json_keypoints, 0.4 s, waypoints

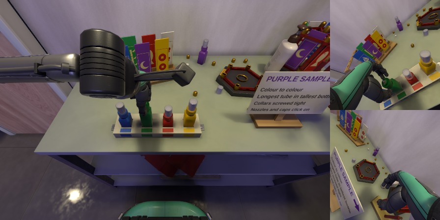R 539 -526 1049, -1 0 -100, 87 49 -1, 38, tips 15 20 124, 23 73 125, 6 73 125, -10 40 66, -21 39 60. L 416 58 932, 1 -1 -100, -100 0 -1, 36, tips 15 -21 125, 24 -72 126, 6 -72 126, -10 -40 66, -21 -39 60. Base. Head 0 40. Camera 170 -1 1221, 62 0 -79, 0 -100 0
{"right": {"points": [540.0, -526.9, 1169.1, 513.8, -540.7, 1049.2, 564.1, -512.1, 1048.9], "thumb": [15.3, 20.5, 124.3], "index": [23.4, 73.3, 125.4], "middle": [6.3, 73.4, 125.1], "ring": [-9.6, 39.6, 65.6], "little": [-21.4, 39.4, 59.7]}, "left": {"points": [414.5, 58.4, 1052.5, 387.8, 57.7, 932.2, 443.9, 57.8, 932.8], "thumb": [15.5, -21.0, 124.5], "index": [23.9, -72.3, 125.6], "middle": [6.4, -72.0, 125.5], "ring": [-9.8, -39.9, 66.1], "little": [-21.4, -38.7, 59.9]}, "base": [0.0, 0.0, 0.000], "head": [0.000, 0.705]}

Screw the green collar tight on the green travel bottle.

{"right": {"points": [539.8, -526.6, 1169.4, 513.5, -540.4, 1049.5, 564.2, -511.6, 1049.2], "thumb": [15.3, 20.1, 123.9], "index": [23.5, 73.6, 125.1], "middle": [6.1, 73.0, 125.0], "ring": [-9.7, 39.5, 65.7], "little": [-21.1, 39.5, 59.0]}, "left": {"points": [417.5, 59.6, 1051.2, 394.2, 59.3, 931.1, 441.2, 59.3, 931.2], "thumb": [15.5, -27.0, 124.5], "index": [23.9, -66.3, 125.6], "middle": [6.4, -67.0, 125.5], "ring": [-9.8, -40.1, 65.4], "little": [-21.2, -38.6, 60.0]}, "base": [0.0, 0.1, 0.000]}
